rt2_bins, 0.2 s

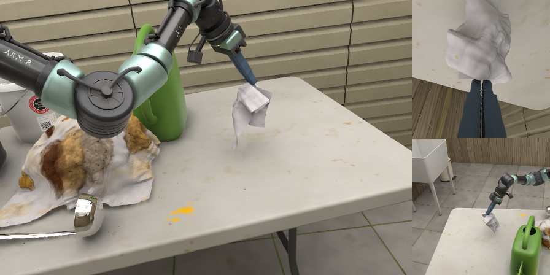R 544 -301 189, 45 -26 -85, 51 86 0, 2. Camera -149 -588 444, 75 47 -47, 47 -87 -12

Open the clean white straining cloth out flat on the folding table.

0 133 117 141 116 106 125 246
